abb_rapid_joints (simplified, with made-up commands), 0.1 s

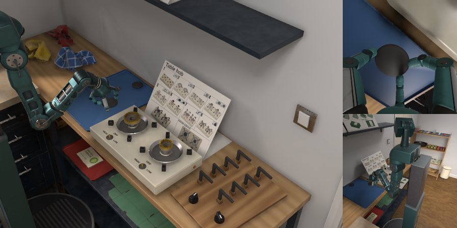R joints 17 1 132 18 -85 163, 436 -63 62, 19 2 -98, -98 -10 -19, 63, tips 0 -64 152, 24 14 135, -24 14 135. Torso joints 689. Base. Camera -404 -1516 1343, 51 59 -63, 76 -66 0
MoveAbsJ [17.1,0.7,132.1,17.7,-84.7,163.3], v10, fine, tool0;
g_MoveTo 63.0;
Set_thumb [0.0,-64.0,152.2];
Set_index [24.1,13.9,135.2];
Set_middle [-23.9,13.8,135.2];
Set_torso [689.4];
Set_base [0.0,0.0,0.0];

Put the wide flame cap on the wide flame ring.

MoveAbsJ [23.1,9.1,137.1,22.8,-98.8,164.0], v400, fine, tool0;
g_MoveTo 48.2;
Set_thumb [0.0,-42.7,151.2];
Set_index [13.1,7.5,129.6];
Set_middle [-12.9,7.8,129.9];
Set_base [0.1,0.0,0.0];
